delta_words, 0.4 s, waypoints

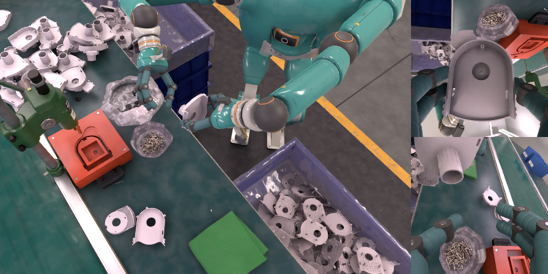R -112 770 524, 18 45 -87, -70 -56 -44, 41, tips 0 -29 145, 12 29 147, -12 29 146. L -11 742 476, -66 63 42, -63 -16 -76, 71, tips 0 46 146, 12 -42 147, -12 -42 147. Camera 958, 1 88 48, 100 -2 0

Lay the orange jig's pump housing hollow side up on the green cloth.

R left 49 down 37 near 78 tipaway 10 cw 17 tipright 9 close 1t500500500i500500500m500500500 L right 31 down 9 near 73 tipnear 32 cw 12 tipleft 2 close 15t500486499i500512499m500512499
